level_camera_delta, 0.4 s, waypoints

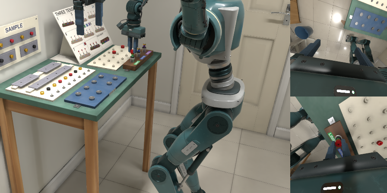R -35 517 1518, 0 100 0, -84 0 55, 19. L -155 261 970, 0 100 0, 32 0 95, 110. Base. Camera 1466, 2 45 89, 100 -5 0

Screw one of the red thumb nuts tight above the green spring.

R500500500500448500515 L500500500 B500500500
